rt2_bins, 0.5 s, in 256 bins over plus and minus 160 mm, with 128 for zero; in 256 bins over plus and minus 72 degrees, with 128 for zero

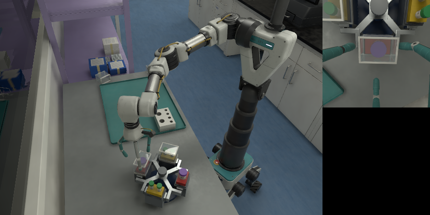R 724 -91 167, -3 7 -100, 100 3 -3, 101, tips 0 -57 200, 50 29 200, -49 28 199. Base. Camera 1093 471 1054, -50 -56 -66, -75 66 1

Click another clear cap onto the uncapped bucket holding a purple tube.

0 128 128 150 127 128 127 108 128 128 128 128 128 128 128 128 128 128 128 128
